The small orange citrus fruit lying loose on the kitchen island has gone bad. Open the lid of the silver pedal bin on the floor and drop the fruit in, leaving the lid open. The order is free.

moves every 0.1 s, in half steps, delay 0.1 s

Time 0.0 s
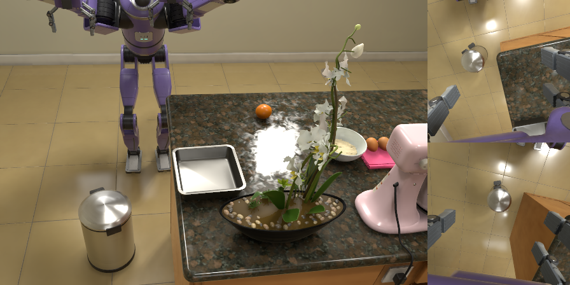C540 R382684614500600500599500515128e325662662 L472677625500600500599500515128e529654673

hold
R500516500499502497500 L508506496500498500500
R501542498496506492500e476534502 L520514492500496500500
R502570494495508485500e461554508 L533524484501492503500
R504594495494512481500 L544534477501488503500
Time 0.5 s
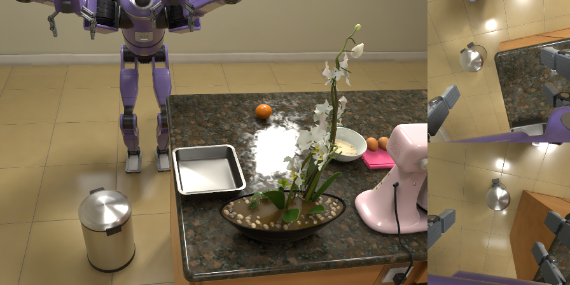C540 R382690614504600498599496512128e322665662 L475679624499600500598501517128e531655673

R504606495493514478500 L549538475499488502500
R504608495493514478500 L550536477499488502500
R504608495493512478500 L552534478502488501500
R505608493493512478500 L553536476502488501500
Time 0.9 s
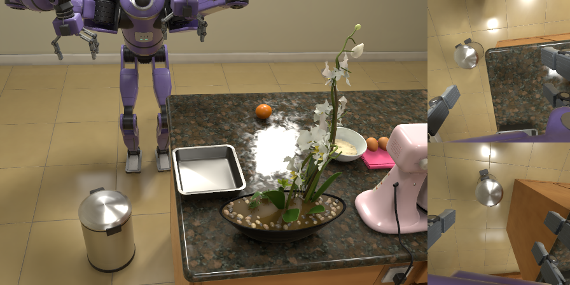C540 R383714613518598492598482502128e312677669 L486687619498600500596502527128e537661675

R505608491495514477500 L552536474499488502500
R503608492495514477500 L554534474497488501500e521514514
R503608492495512477500 L555534477500488500500
R503608492495512477500 L552532478500490500500
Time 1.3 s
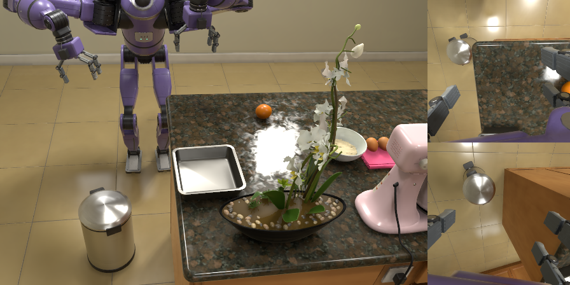C540 R384738611533593486594466494128e305684678 L498695613496600500593503535128e542666677

R501610492495514479500 L553532476498490499500
R500610494497514480500 L555532475498490499500
R500608494497514480500 L555530475500490500500
R500608494497516480500 L555530477500490500500
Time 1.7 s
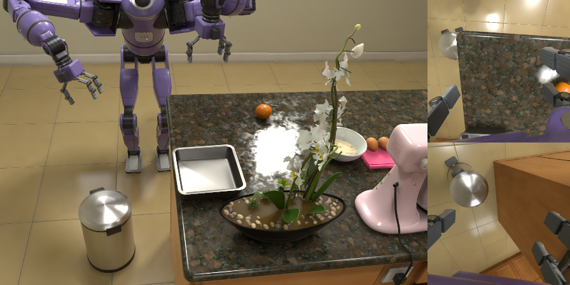C540 R385762609545587480586452485128e302687682 L510702608496600500590504542128e546670679

R498610495496516482500 L557530476499490497500
R497610497495518483500 L557528476499492497500
R497608497495520483500e511518463 L557526476499492497500e504506501
R496608499495520483500e517522453 L557526478499492497500
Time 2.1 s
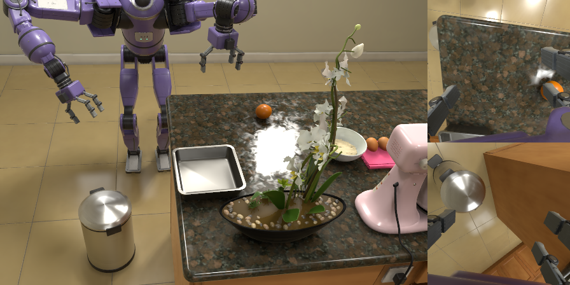C540 R385786608554579471576440476128e302691679 L523708602497600500587503548128e548673679

R494608498493520485500e521532446 L557524478497492497500
R491612501495520485500e526542439 L559524476497494497500
R491610501495522485500 L559522476497494497500
R489612500494524487500 L559520476497494497500
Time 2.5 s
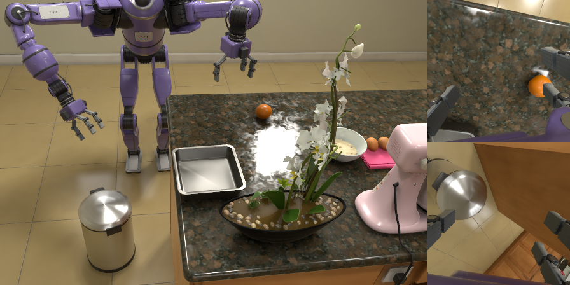C540 R384810608558571460563430468128e307698667 L536714597498600498585502553128e548675679

R487612502491524488500 L559520476498494495500
R488610504491524488500e527600465 L561518477498496495500
R490610505491526488500 L561516477498496495500
R489610507491528488500 L563514478498496493500
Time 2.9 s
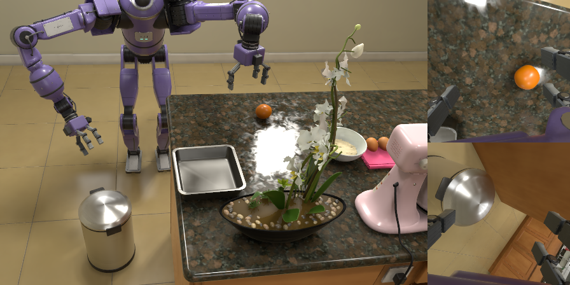C540 R382834609556563446549422461128e314716656 L550718592501600497583501556128e548678676

R489610507491528488500 L563512478498498493500
R491612507491528490500 L563510478496498492500
R491602507491526490500e545614510 L558508480496498492500
R493590508493524491500e545600516 L551506482496500492500
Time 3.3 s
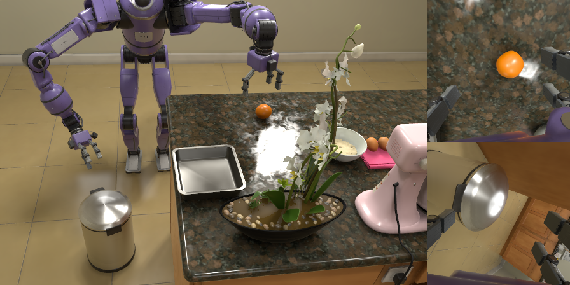C540 R380858611549554432533416458128e321742655 L564720587505600495582498558128e544680671

R494572506494520494500e538582520 L541504485
R496554505495514496500 L529502489498500495500
R497532501498508499500 L517500493
R499512502500504500500 L508498496
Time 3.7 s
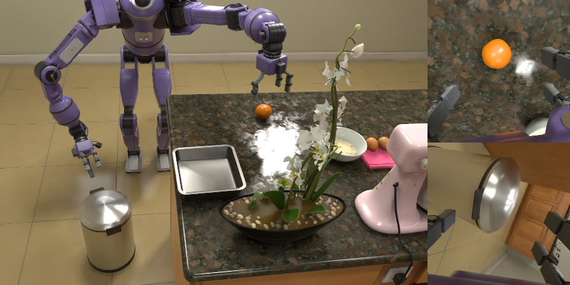C540 R379872612543548424523412458128e329760659 L572721585508599494582497557128e540681666

hold
hold
hold
hold
R506508483 L493518508
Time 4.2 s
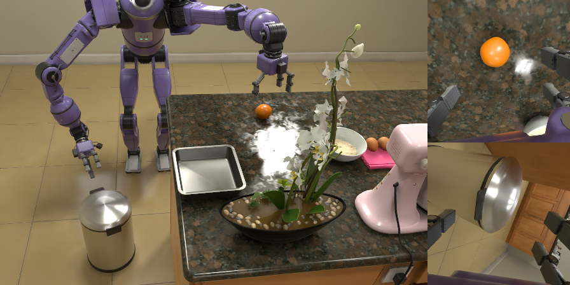C540 R379873612542548423523412458128e330762660 L573721584509599494582496557128e540681665

R514516467 L488536515
R522520455 L490554518
R524524449499500502500 L490564516
R524526451 L495564509
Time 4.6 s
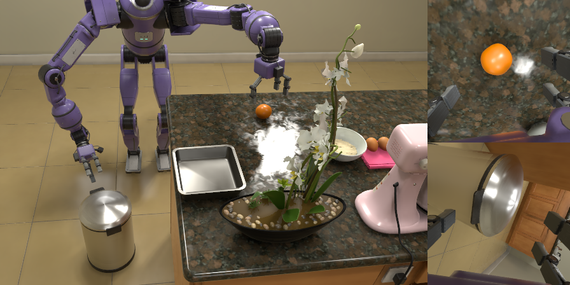C540 R382876606543548423523412458128e334765658 L571728587510599494582496558128e546683671

R521524459 L502558501e511514506
R516518467 L505548498
R511514476 L503538497
R507508486 L502528501
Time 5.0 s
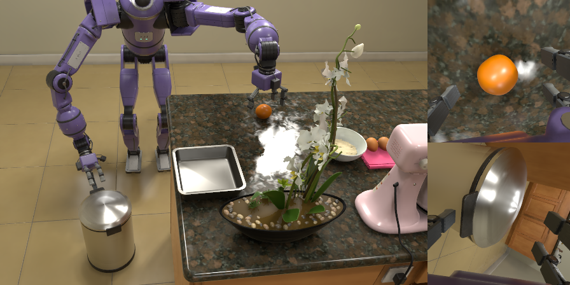C540 R386881596542548423523412458128e342770657 L571741588509599494582496558128e550687674

R507506492 L502518501
R504504495 L502508501
hold
L500500500
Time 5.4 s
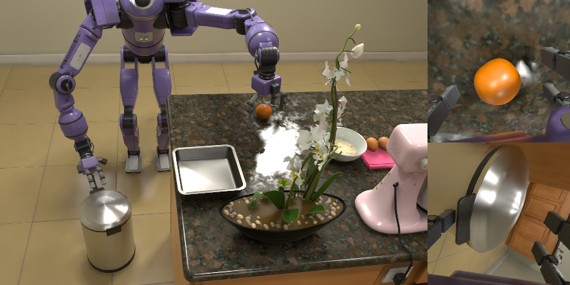C540 R388882594542548423524412458128e345772657 L571746588509599494582496558128e550689674

hold
R498498499 L500500500501500498460
R500490500 L499498502501500498460
R500478500 L497494501502502501460
R501466498502500501500
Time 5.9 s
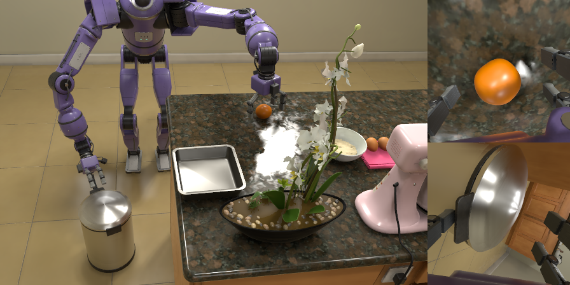C540 R388881594542548423524412458128e344771657 L571745588510599494582495557127e550689674

R501456496504500499500e474454478 L500500500500500500460
R506436489504498501500e468436470 L500500500500500500460
R510420482504498501500e464424470 L499500502500500500465
R513410475506500502500e465418473
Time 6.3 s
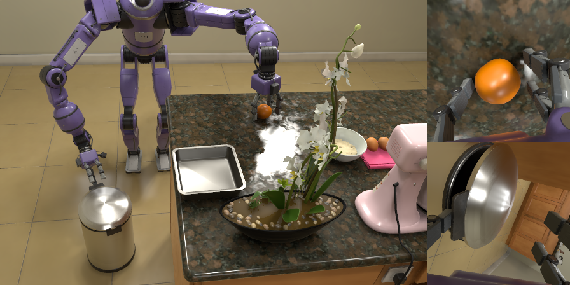C540 R388869593542551425525414456128e338761652 L571745588509599495582495557083e550689674

R517408470506500502500e471416475
R521410465506498502500e479420476
R523414459506498502500
R526416450505500504500
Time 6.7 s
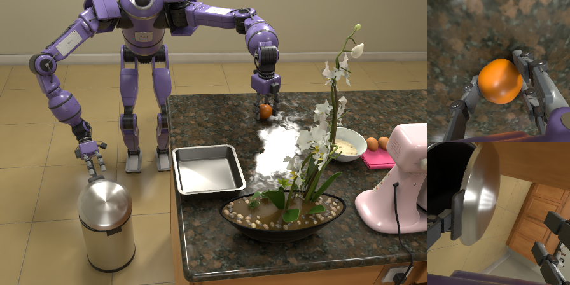C540 R392849586541555427526417452128e331742646 L571745588509599494582496557058e550688674

R530422445505500504500
R534428440506498502500
R536434434508500503500
R537440430507500505500
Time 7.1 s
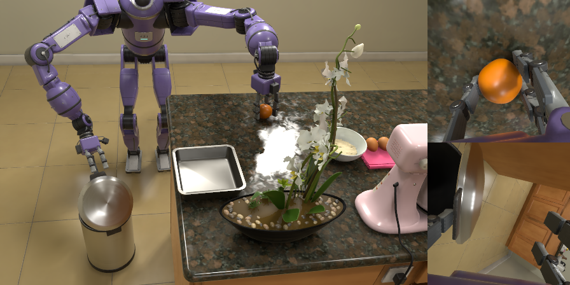C540 R398833574539560430529420448128e332728641 L571745588509599494582495557057e550688674

R540446427505500504500 L502500501
R542454424506500502500 L500490500
R542462422506500502500 L497476501
R541470425505500504500 L496462501
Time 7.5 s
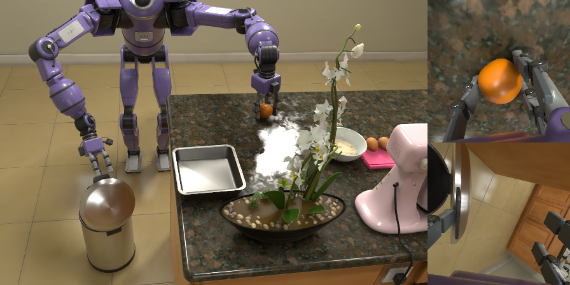C540 R408822557538564433531423444128e341718634 L571743588509599495582495557057e550688674

R537478430505500504500 L495452502
R535484436505500504500 L495448502
R531490443 L495450502
R525494454501500503500 L495456502
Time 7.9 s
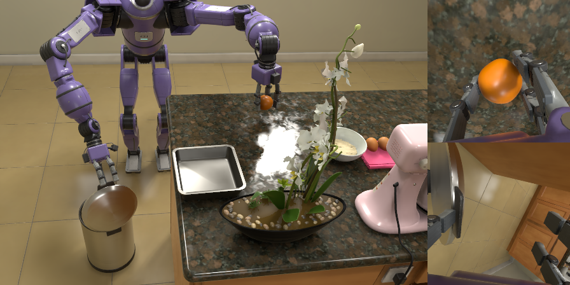C540 R416817542537567436533426441128e356714627 L570733589509599494582496557057e549685674

R518498466 L496462501
R515498476502502501500 L497472501
R510500484 L497480501
R505498493499500502500 L499490502
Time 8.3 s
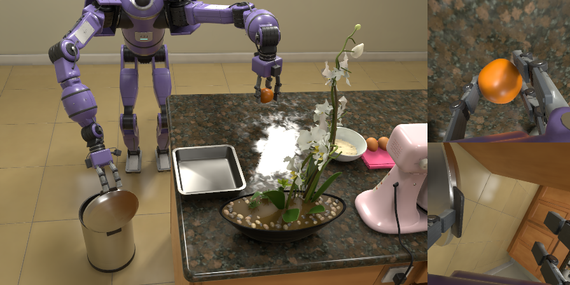C540 R420817535536569437533427440128e365714624 L569726589509599494582496557057e547682674

hold
R500500500500500500500 L500498500
hold
hold
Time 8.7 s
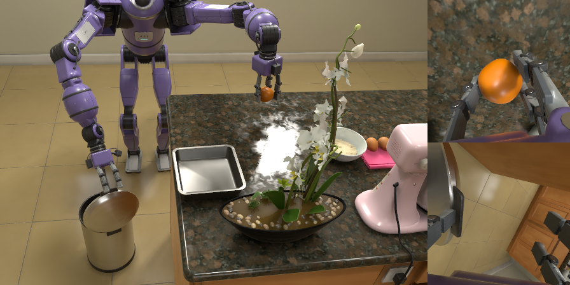C540 R420817535536569437533427440128e367714624 L569725589509599494582495557057e547681673

R489490519 L474498501
R476476538 L446496502
R461460552 L418492505502500501500
R452452559 L399492505
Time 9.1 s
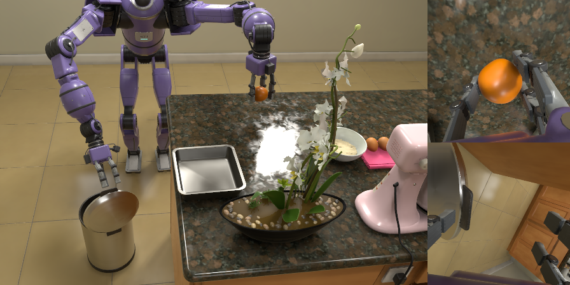C540 R417813540536569437533427440128e363710625 L561725589510599495582495557057e548681675

R439448553503498499500 L391494502502500501500e492488497
R432448536 L391496504e488486492
R427458498503498497500 L391498504e485488488
R429468462503496497500 L391500504e483490483
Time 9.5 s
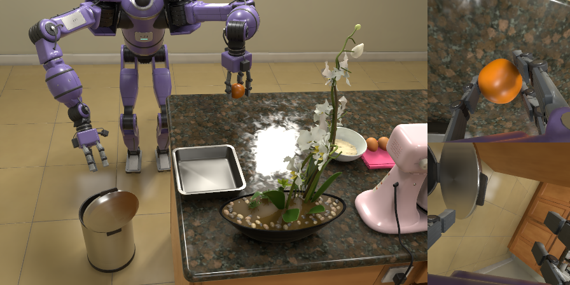C540 R403802550537569437533427440128e347697631 L537724590510599495582495557057e547678675

R440484443503496497500 L391504502e479492480
R458494439503498497500 L391504504500500500500e475494474
R473502450 L392506505499500497500e471492473
R485500465501498498500 L392508505499502497500e468490472
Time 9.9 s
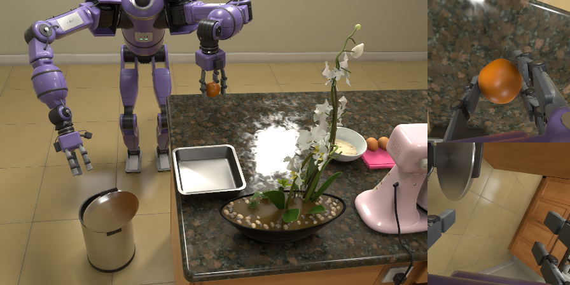C540 R392799537539570440533428439128e341701634 L513724591511599495582494557057e543677670

R493500483 L392512505496502499500e464492468
L392516505496502499500e463496468
L394518505495502496500e457496466
L396522506493502495500e453496464
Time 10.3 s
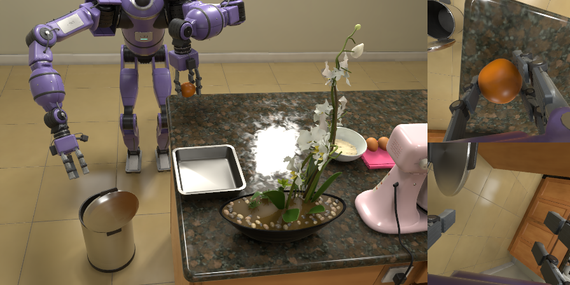C540 R390799534540569441533428439128e342704633 L489728592513599492582493556057e535675663

R498500499 L396526506493504495500e451498466
L396530506491504495500e445500464
L400536507489502494500e441504462
L402542508489504494500e437506463
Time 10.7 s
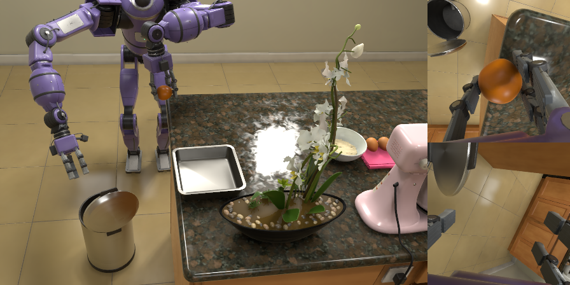C540 R390799534540569440533428439128e341704633 L466734593518597486583493555057e523674655

L404548507488504492500e433506466
L409552506486504491500
L411558505484506492500
L418566505484506490500
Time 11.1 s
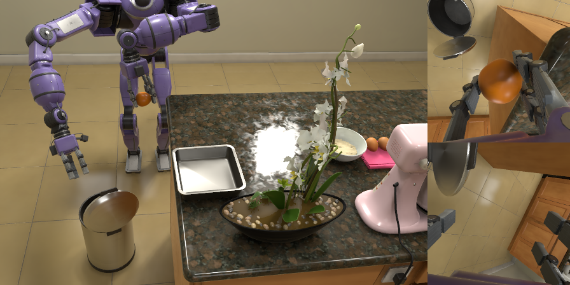C540 R390799534540569440533428439128e341704633 L445745594524594476584493554057e507676647

L422572504482506490500
L427578504482508491500
L435584505480508491500
L444588504480508491500
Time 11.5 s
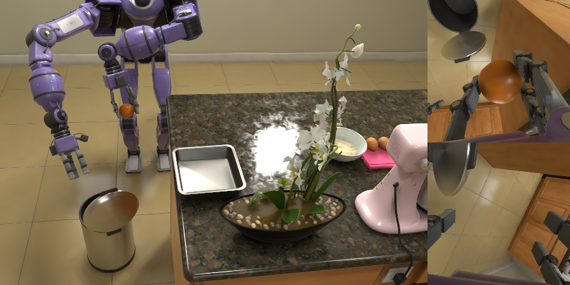C540 R390799534540569440533428439128e341704633 L428762595530588463586493550057e490683640

L451594502479508493500e430550488
L458598500481508493500e435554492
L463598498480508495500
L470600496482508496500
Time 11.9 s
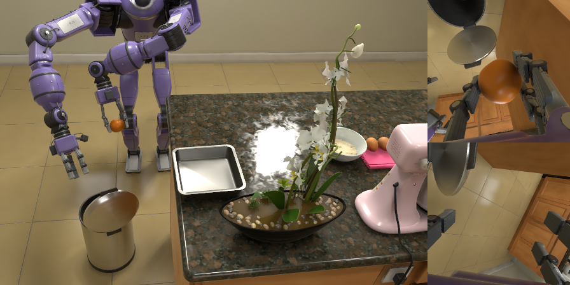C540 R390799534540569440533428439128e341704633 L417783596532579448588494546057e473694637

L477602494484508498500
L479606493483508500500
L484606490485508501500
L488606487488510504500
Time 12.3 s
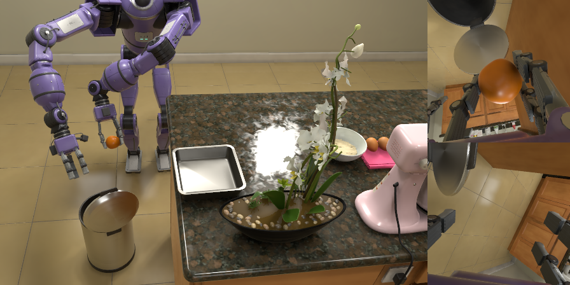C540 R390799534540569440533428439128e341704633 L411807594530571437591499542057e462711638

L490606486489510507500
L493606485492508510500
L494606481495510513500
L493606476497510516500
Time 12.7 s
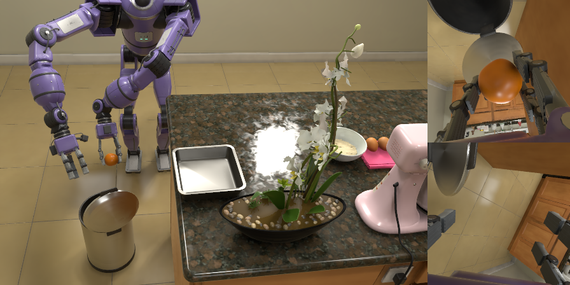C540 R390799534540569440533428439128e341704633 L408830591522568430593507536057e457730641

L494604475500510519500
L493602472505512523500
L492598468507512528500
L490590467510512531500
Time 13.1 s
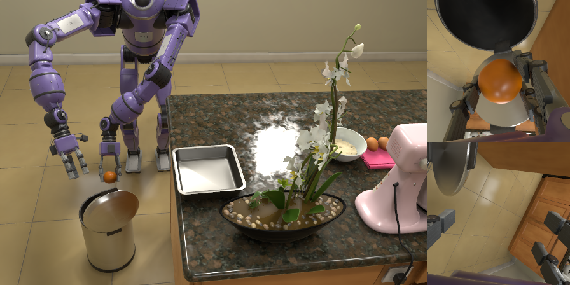C540 R390799534540569440533428439128e341704633 L406854585505571430593521529057e457747647

L491572471512510527500
L492554474511508523500
L496536482507506517500
L500522487504504512500
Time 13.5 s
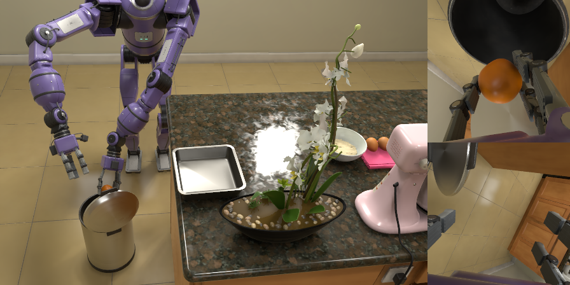C540 R390799534540569440533428439128e341704633 L402868580486576436590537525057e458760654

L503510491
hold
L501500498500500500500
hold
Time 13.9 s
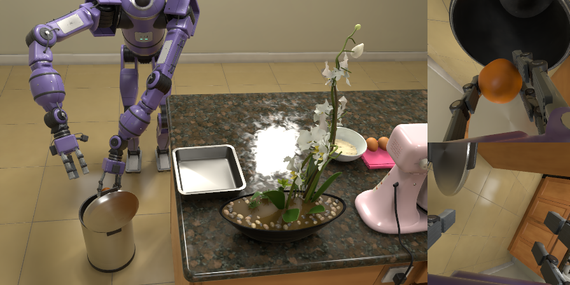C540 R390799534540569440533428439128e341704633 L402871578483576438588540524057e457763657

hold
L502500501500500500540
L502500501500500500540
L501498498500500500540
L501498498500500500540
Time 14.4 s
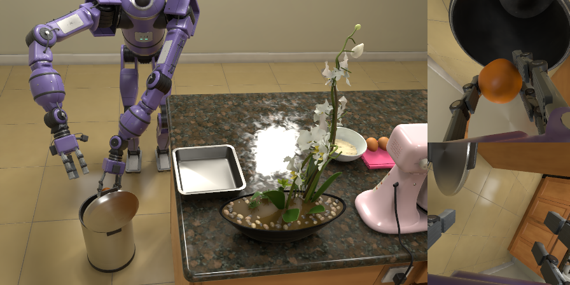C540 R390799534540569440533428439128e341704633 L402871579482576438588540524057e457763657

L500500500500500500540
L500500500500500500540
L500500500500500500540
L500500500500500500529
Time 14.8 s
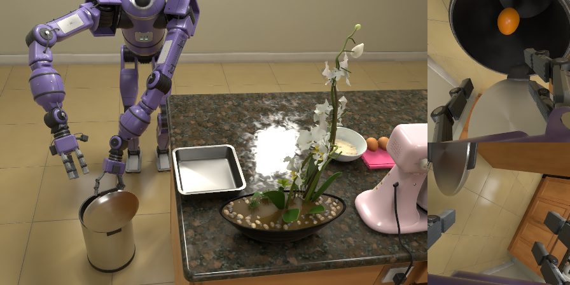C540 R390799534540569440533428439128e341704633 L402871578482576438588540524099e457763657

hold
hold
L499498502
L500482513
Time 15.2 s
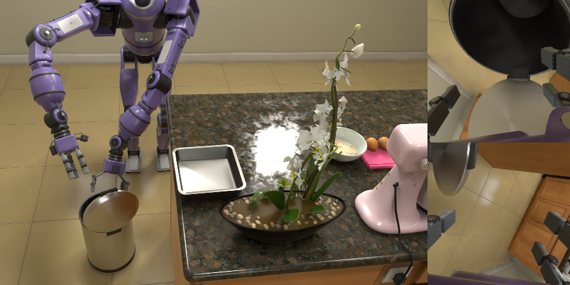C540 R390799534540569440533428439128e341704633 L402871578482576438588540524128e457763657

L496460522503500499500
L483438526506498496500
L466424524510496495500
L453420519513496494500e478424467
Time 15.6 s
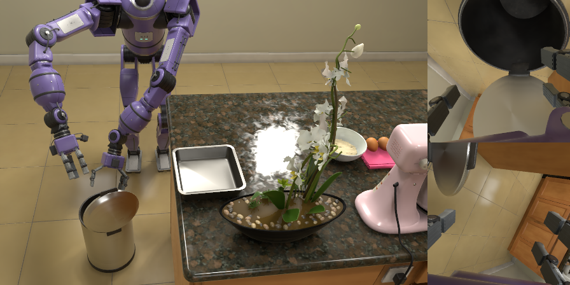C540 R390799534540569440533428439128e341704633 L401862582484577439589539525128e462755650

L447424511513496492500e460430480
L447434507513496492500
L452442504513496494500
L463458502510498495500
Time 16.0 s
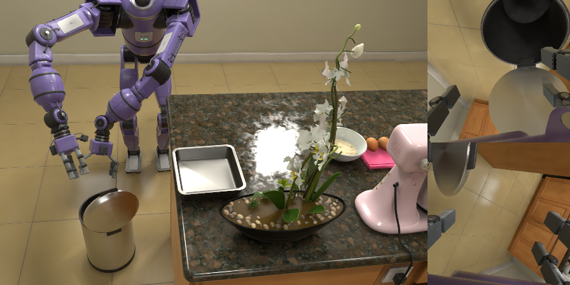C540 R390799534540569440533428439128e341704633 L390846585489583446589532532128e456740645

L472472501505498498500
L487486500503498499500
hold
hold
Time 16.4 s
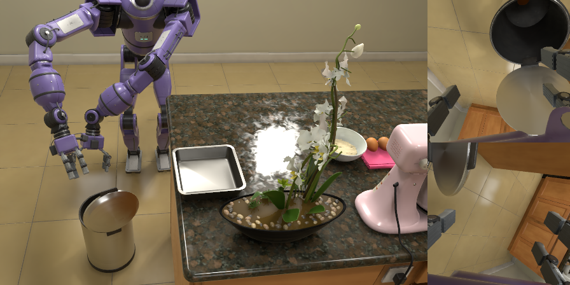C540 R390799534540569440533428439128e341704633 L384839585493586450590528535128e451736645

L500500500
hold
hold
hold
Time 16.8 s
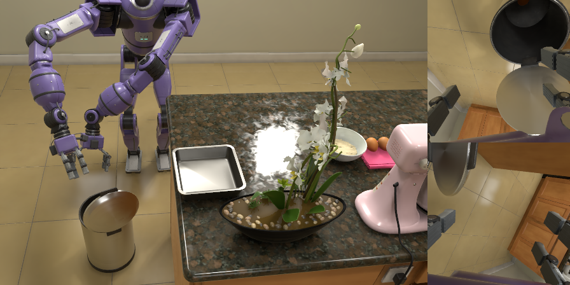C540 R390799534540569440533428439128e341704633 L384839585492586450590528535128e451736645

hold
hold
hold
hold
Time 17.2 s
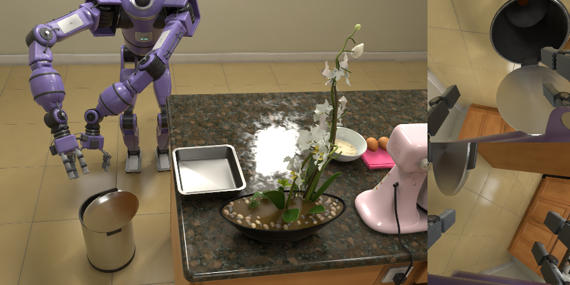C540 R390799534540569440533428439128e341704633 L384839585492586450590528535128e451736645

done
